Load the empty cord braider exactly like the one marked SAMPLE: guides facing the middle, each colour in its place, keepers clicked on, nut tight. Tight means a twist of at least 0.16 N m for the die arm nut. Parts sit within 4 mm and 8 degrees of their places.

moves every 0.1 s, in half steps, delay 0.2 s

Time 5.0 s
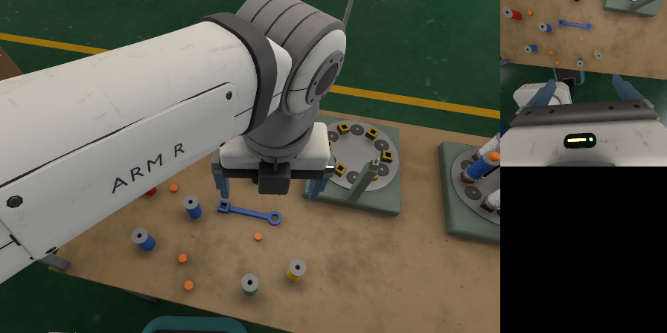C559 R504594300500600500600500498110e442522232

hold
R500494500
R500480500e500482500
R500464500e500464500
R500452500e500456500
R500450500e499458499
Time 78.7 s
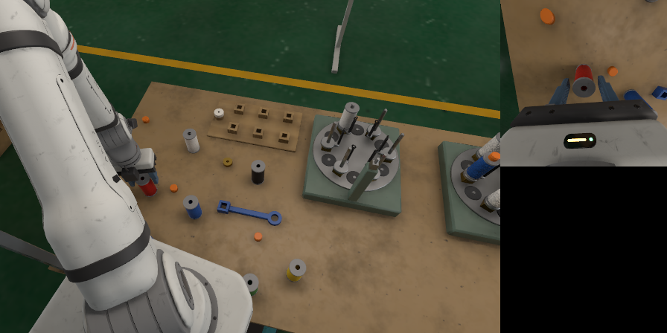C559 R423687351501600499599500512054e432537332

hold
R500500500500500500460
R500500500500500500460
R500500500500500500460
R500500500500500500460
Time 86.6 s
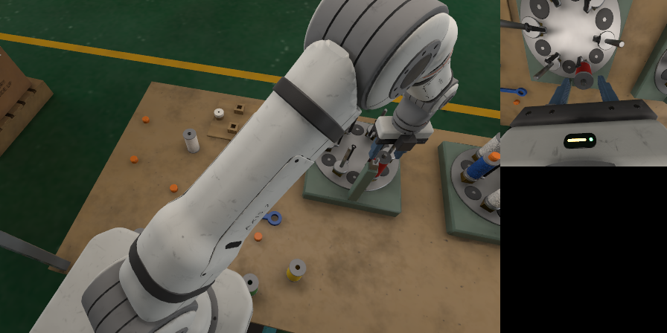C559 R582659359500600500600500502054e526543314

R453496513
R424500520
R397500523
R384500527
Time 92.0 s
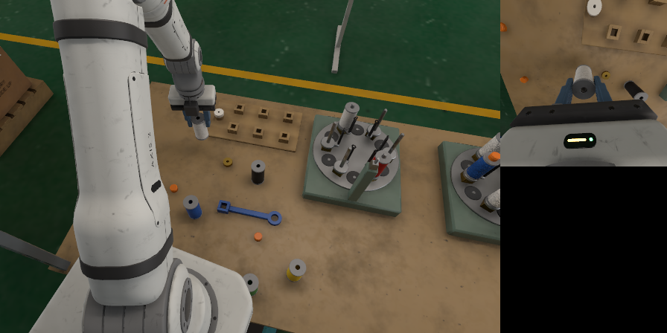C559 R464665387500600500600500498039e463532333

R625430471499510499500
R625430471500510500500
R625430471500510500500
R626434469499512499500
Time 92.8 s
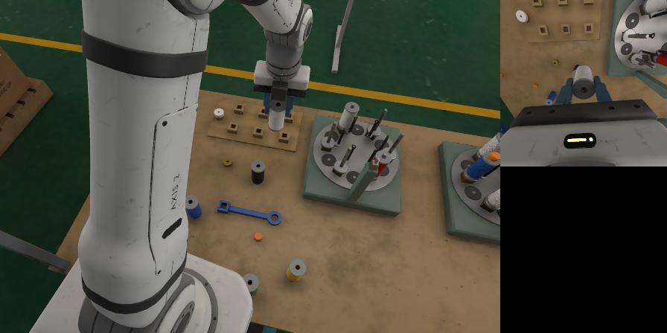C559 R517637374499600500598501482039e485518311

R626502469500510497500
R625508471500510497500
R610522473500508500500
R592534479500506500500
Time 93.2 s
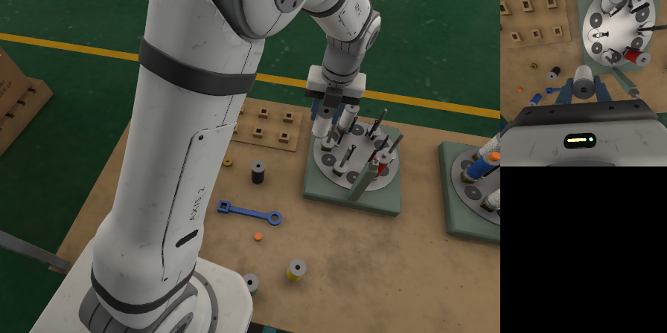C559 R543637367499600500597501475039e497521309

R561534487499504499500
R534526493500504497500
R511514498
hold
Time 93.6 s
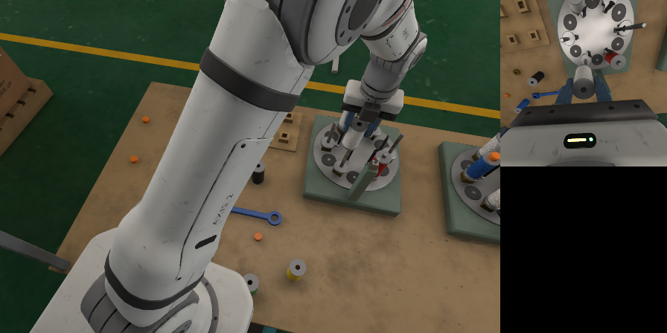C559 R560642363499600500596501471039e508527310

hold
R500502500
R501506499
R501514499
R500518500
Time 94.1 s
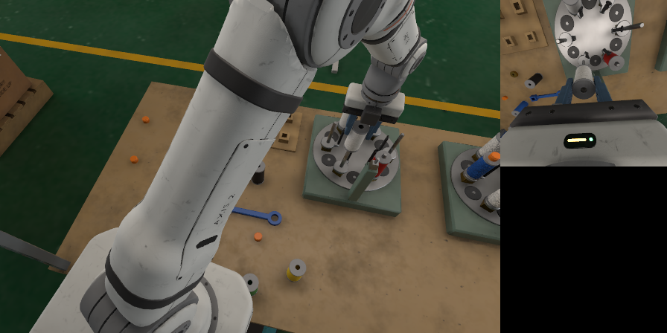C559 R561644363500600500595500470039e510528310

R499516501
R499510499
R499504499
hold
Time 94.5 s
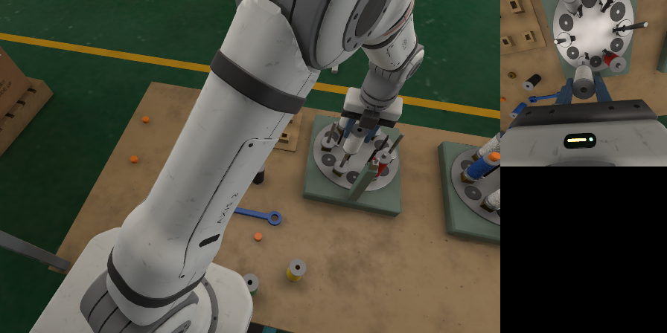C559 R561647363500600500595500470039e511530312

hold
R500526500
R500556500
R500582500
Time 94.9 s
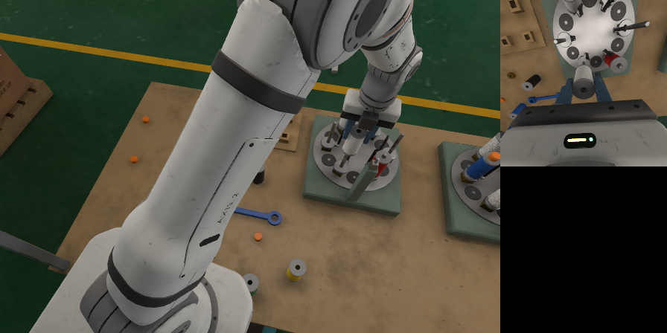C559 R561649363500600500595500470039e511530312

R500588500
R500568500
R500540500
R500516500
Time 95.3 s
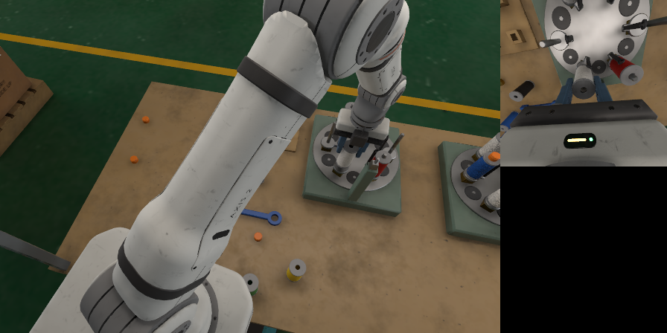C559 R561666363500600500595500470039e516537317

R499504499
hold
hold
R500500500500500500515
hold
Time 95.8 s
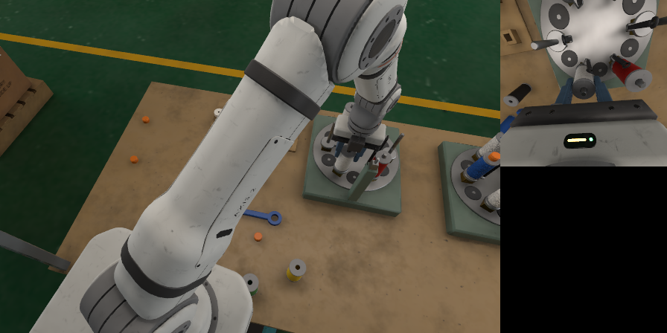C559 R561669363500600500595500470039e518540319

hold
R500500500
hold
hold
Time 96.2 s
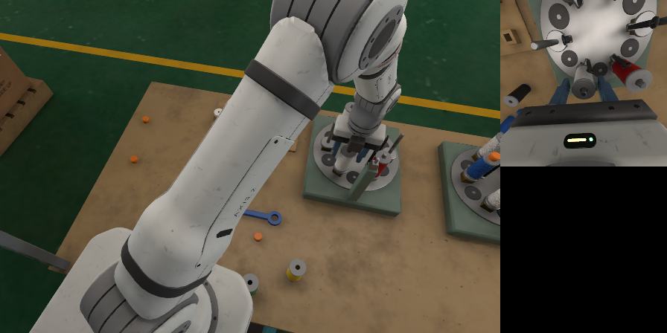C559 R561669363500600500595500470054e518540319

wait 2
R500472500
R500440500
R499410499
R500394497
R501388499
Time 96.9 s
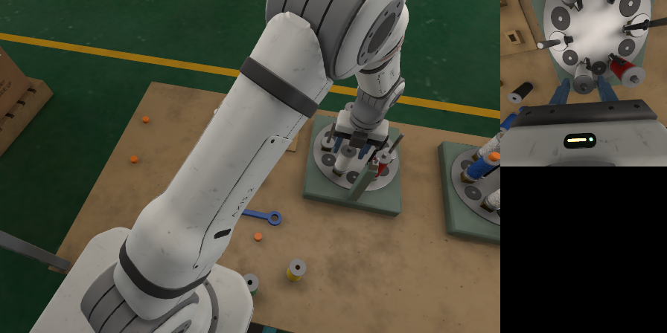C559 R561663363500600500595500470054e516537317

R500396500
R499426499
R500458500
R501484501
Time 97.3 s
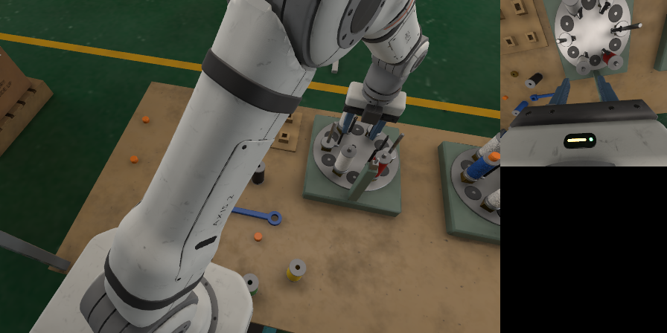C559 R561640363500600501595500470054e508527309

hold
R499500499
hold
hold
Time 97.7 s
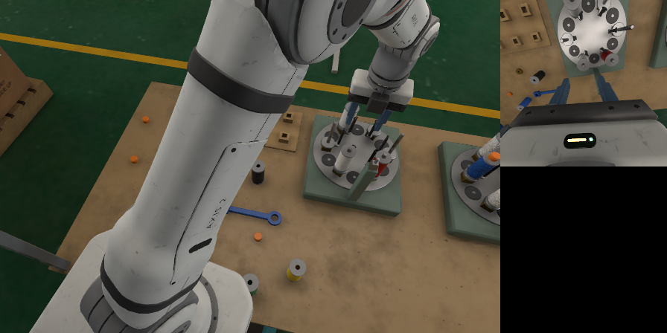C559 R561635363500600500595500470054e507525307

R500500500
B497500500
B487500500
B474500500
B463500500
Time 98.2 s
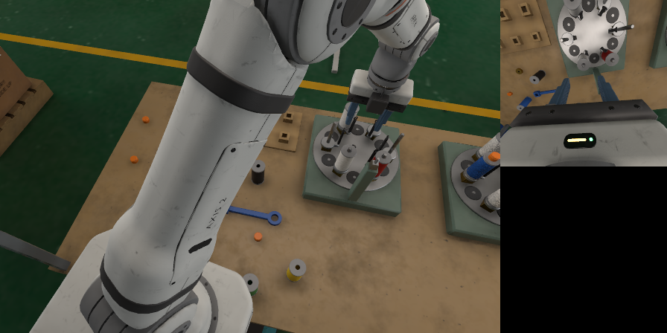C559 R561635363500600500595500470054e506525307

B457500500
B455500500
B458500500
B465500500
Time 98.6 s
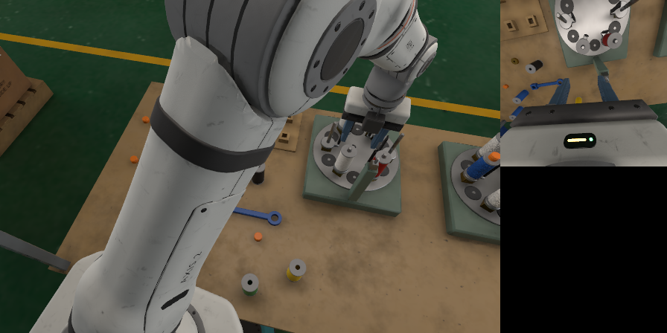C559 R556635349500600500595500470054e501525293

B477500500
hold
hold
hold
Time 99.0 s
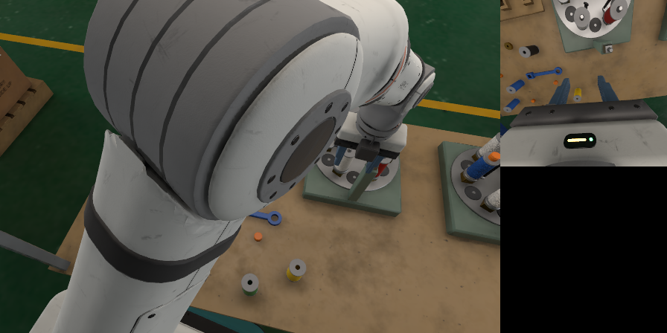C559 R551634336500600501595500470054e496525280

hold
hold
hold
hold
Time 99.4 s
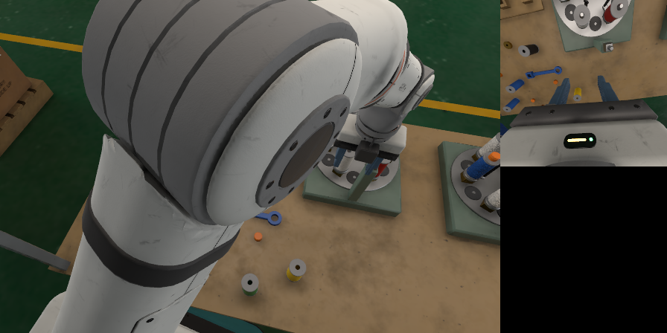C559 R550635335500600500595500470054e496525279

hold
R486500496500502500500
R466500493500504500500
R435498488500506500500
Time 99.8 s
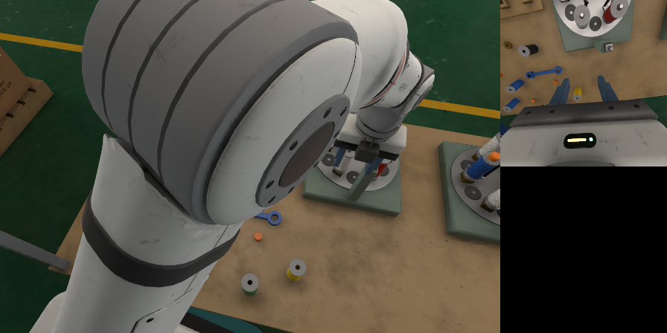C559 R551635335500600500595500470054e496525279

R409498483500508500500
R389500479500510500500
R381500476500512500500
R378498476500512500500
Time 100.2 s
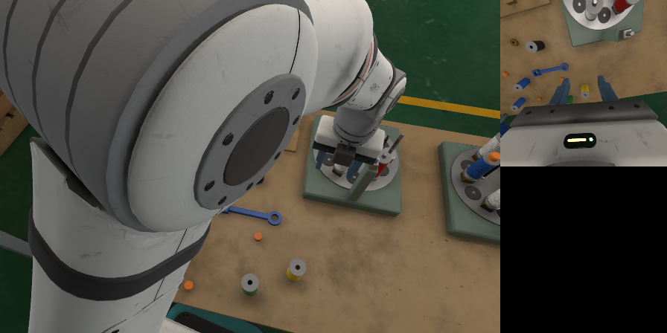C559 R538635333500600500594500466054e489520277

R378500476500512500500
R378506476500512503500
R378516476500512503500
R378536476499512501500
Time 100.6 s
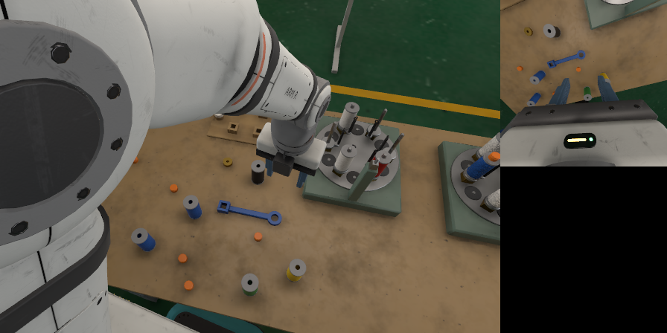C559 R512635327501600500591499458054e475512270

R377552477500512500500
R378564479501512501500
R377568477500512503500
R377570477500512503500
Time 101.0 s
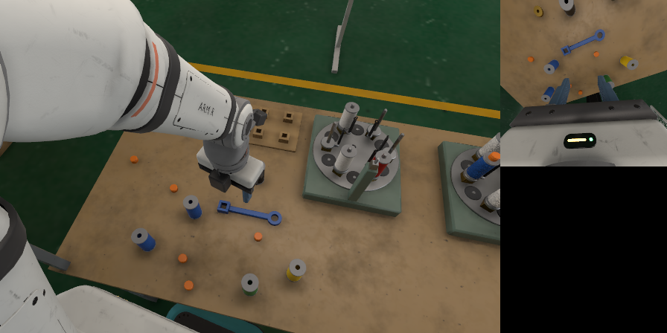C559 R486642322501600500586499449054e465510268

R377570477500512503500
R377570477500512503500
R378570479501512501500
R384568479501510501500
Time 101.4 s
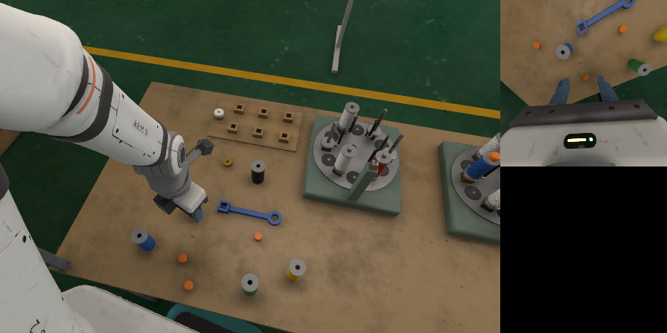C559 R459657317501600500581499442054e456513278

R395562479500510503500
R424548485
R452530492500504500500
R476514497
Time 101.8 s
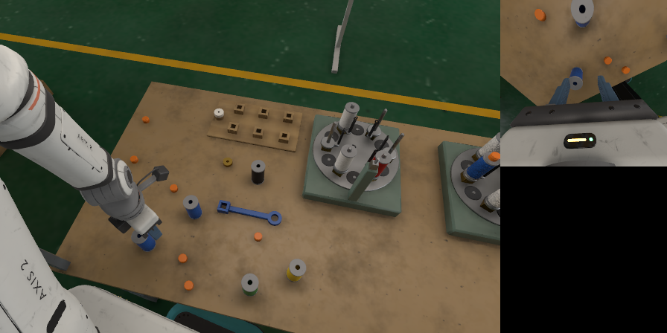C559 R435671312501600500576499435054e440522291

hold
R500502500500500503500
hold
hold
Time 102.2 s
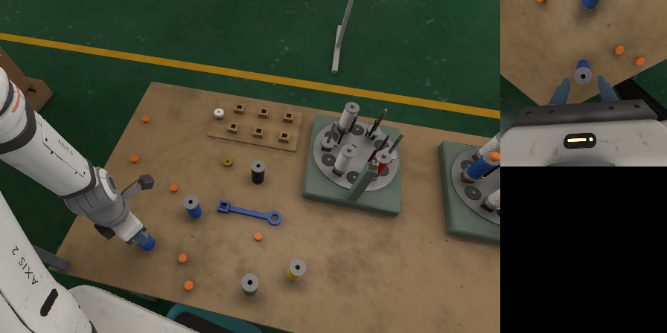C559 R429675311501600500575499434054e434525294

hold
R499516501
R498532504
R498548504
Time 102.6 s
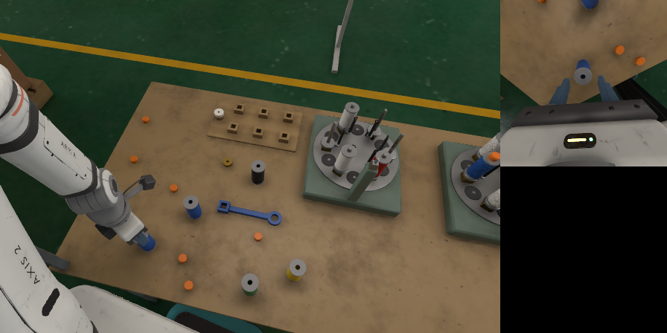C559 R429675311500600500575500434054e435525295

R500552500
R500540500
R500522500
R500510500
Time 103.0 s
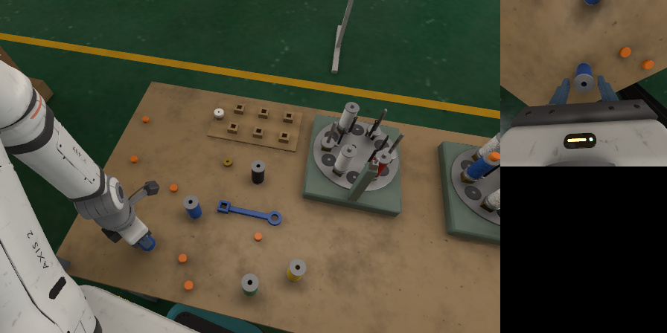C559 R429684311500600500575500434054e432533304

hold
hold
R500498500500500500460
R501498499500500500460
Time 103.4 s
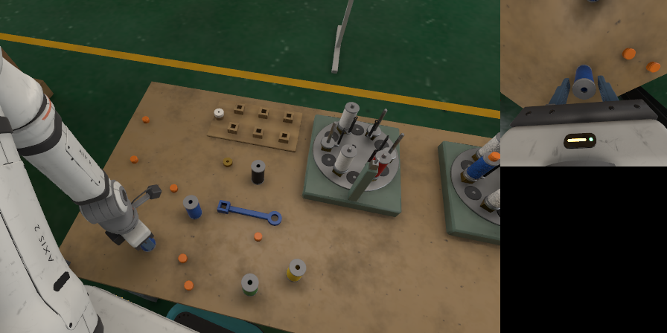C559 R429688311500600500575500434054e431536306

R501500499500500500460
R500500500500500500460
R500500500500500500461
hold
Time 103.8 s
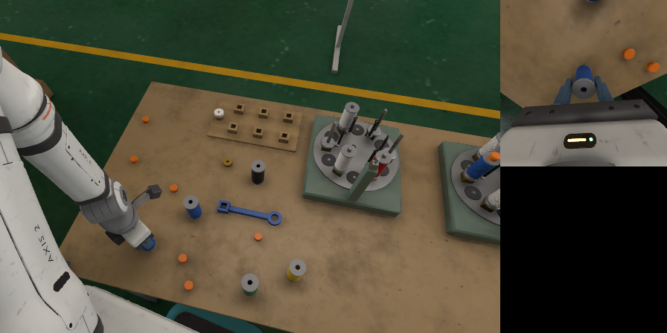C559 R429687311500600500575500434039e431536306

hold
hold
R500486500
R500468500
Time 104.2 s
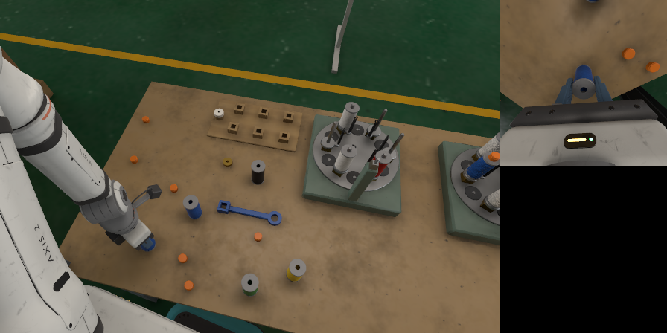C559 R429687311500600500575500434039e431536306

R500450500
R504436502
R521430511500502500500
R543430523500506500500
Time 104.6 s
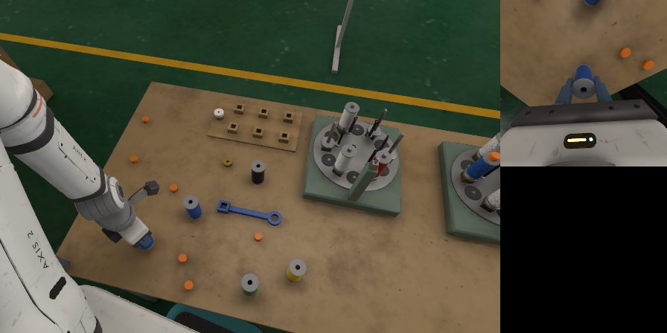C559 R429681311500600500575500434039e433530301

R570432542500510500500
R592432554499512499500
R607430562499512499500
R612430563501512499500
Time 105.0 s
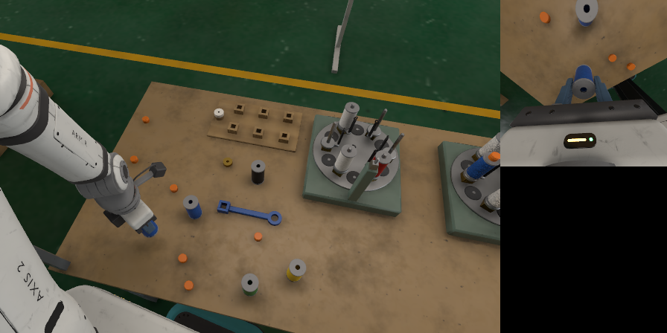C559 R437666316499600500572500431039e444519288

R613430565501514499500
R613432565500514497500
R611432566499512499500
R611432566499512499500
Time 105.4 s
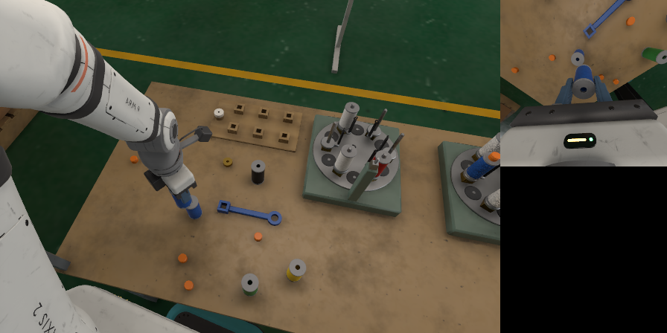C559 R460651330499600500565501424039e457514280

R613434565500514497500
R613442565500514497500
R613462565501514499500
R611484566501514499500
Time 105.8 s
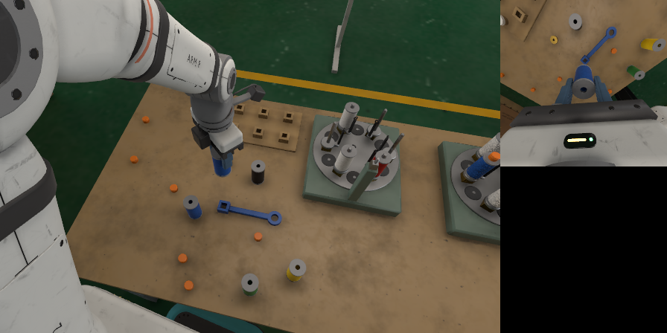C559 R484637344499600500558500418039e466514278

R611496566500512500500
R611500566499512499500
R613500565501514499500
R610502565501514499500
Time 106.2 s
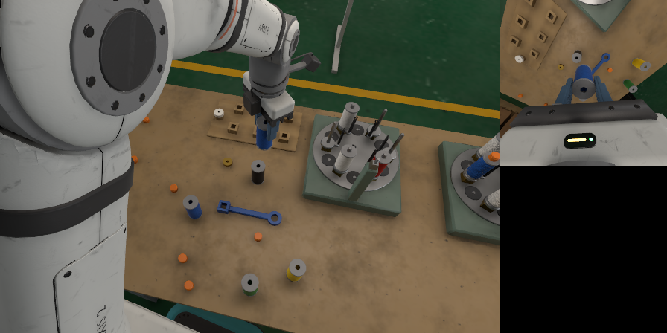C559 R508631358499600500549500413039e477521287

R610514565501514499500
R609530563501514499500
R603546560501512499500
R592554554501510499500
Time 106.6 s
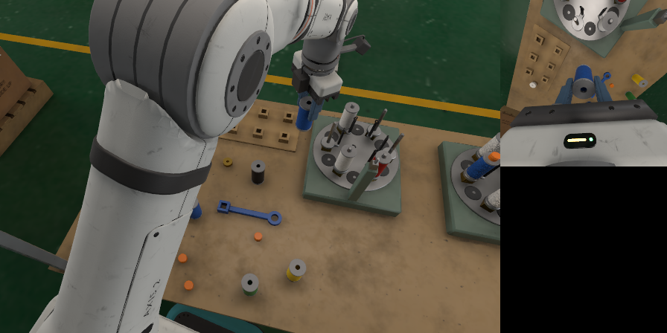C559 R529631370499600500541500409039e490535299

R566546540501508499500
R540530526501506499500
R518512511
R506504503
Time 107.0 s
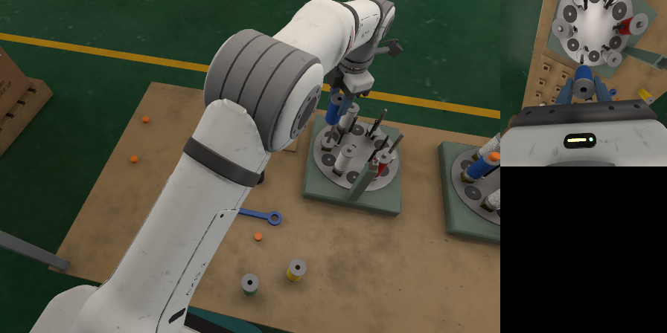C559 R550641382499600500534500406039e503555309

hold
hold
hold
hold
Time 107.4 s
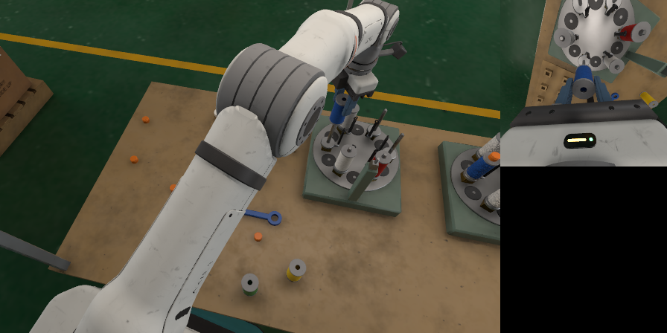C559 R554644384499600500532501405039e504559310

hold
R499498499
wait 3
R500502500
R501506499
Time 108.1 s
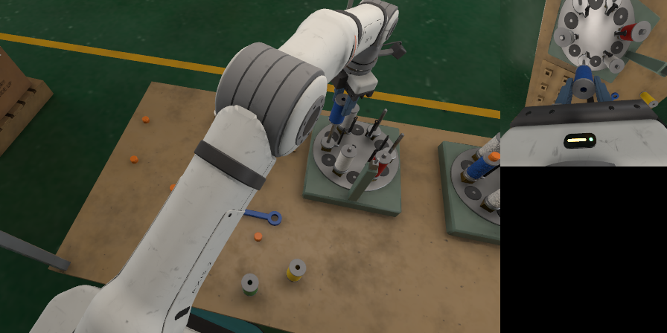C559 R554644384499600500532501405039e504559310

R501514499
R501518499
R500516500
R500512500
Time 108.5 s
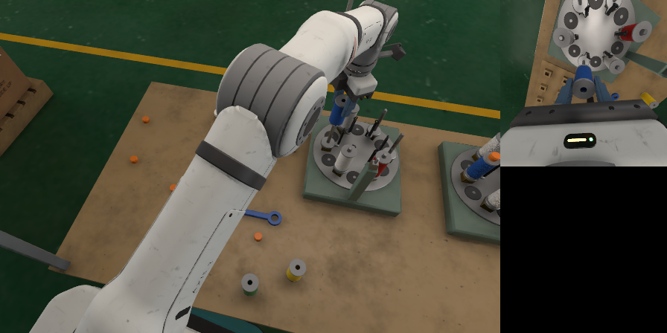C559 R554645384499600500532500405039e505559310

hold
hold
hold
R499526499
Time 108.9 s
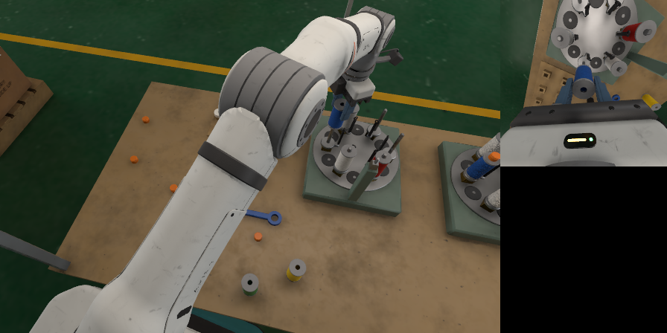C559 R554648384499600500532500405039e505561311

R500556500
R500582500
R500588500
R499568499
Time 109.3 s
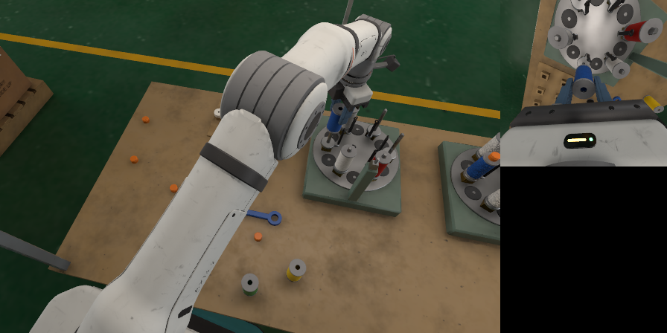C559 R554654384499600500532500405039e506563312

R500540500
R499516499
R499504499
hold
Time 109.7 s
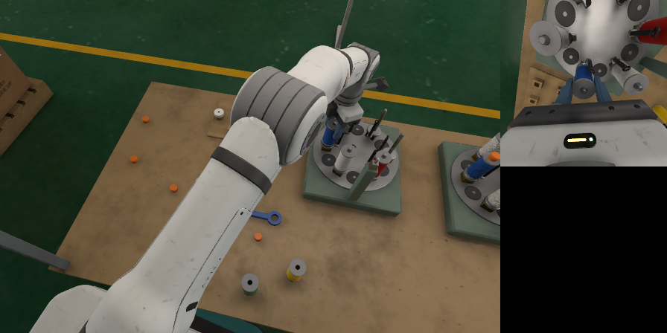C559 R554669384499600500532500405039e507570314

hold
R500500500500500500515
hold
hold
hold
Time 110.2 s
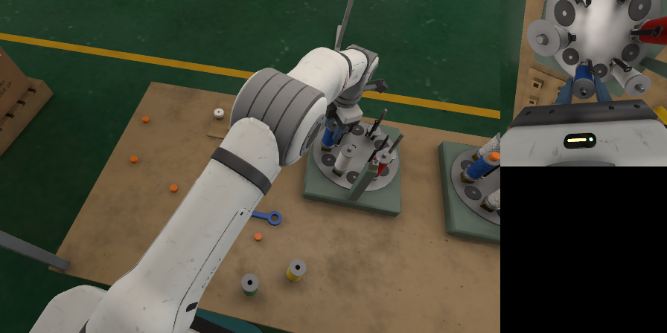C559 R554669384500600500532500405041e507571314

hold
hold
R500478500
R500456500
R499436499
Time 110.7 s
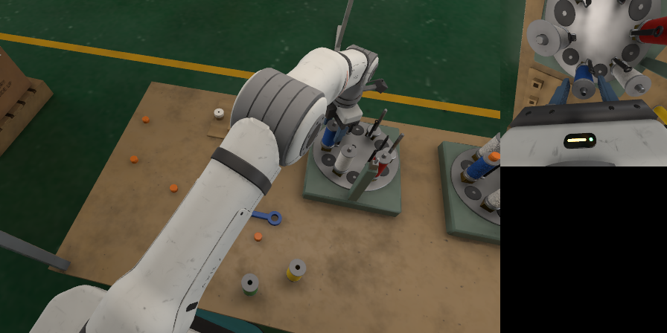C559 R554669384500600500532500405054e507571314

R497434494
R493454477
R487482455
R477496429
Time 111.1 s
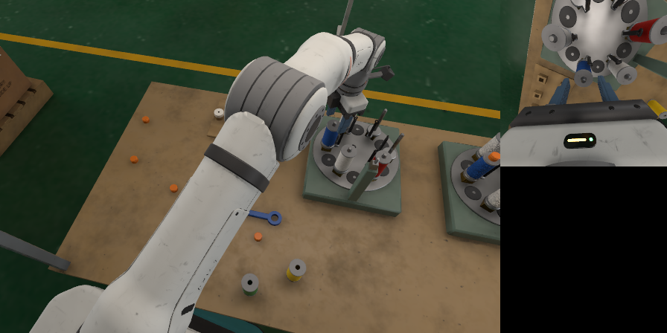C559 R554657384500600500532501405054e506564312

R470498408
R467498392
R464498386
R463498388
